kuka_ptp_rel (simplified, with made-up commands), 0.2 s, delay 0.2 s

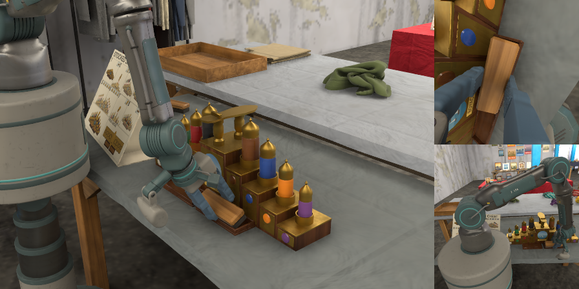R joints 65 64 102 76 29 121, 365 -440 748, 46 10 -88, -86 -17 -47, 43. Torso joints 252. Base. Camera -52 -1373 1340, 39 84 -38, 90 -43 -3

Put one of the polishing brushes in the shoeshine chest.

PTP_REL {A1 -0.07, A2 0.02, A3 -0.07, A4 -0.26, A5 -0.12, A6 0.33}
GRIP(57.9)
